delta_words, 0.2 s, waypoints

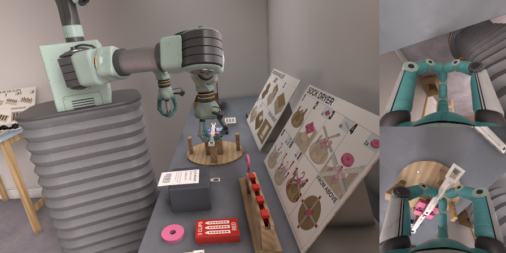R 35 340 861, -1 100 0, -99 0 11, 15, tips 0 -19 132, 11 7 132, -12 7 132. L -142 323 1195, 0 100 0, 13 0 -99, 0, tips 0 8 133, 7 -4 134, -7 -3 134. Base. Camera 431, -4 31 95, 99 12 0

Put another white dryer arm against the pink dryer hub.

R left 1 down 10 tipleft 1 close 15t500504498i499496498m501496499 L right 0 open 1t500497498i495503497m505502497 B500500500
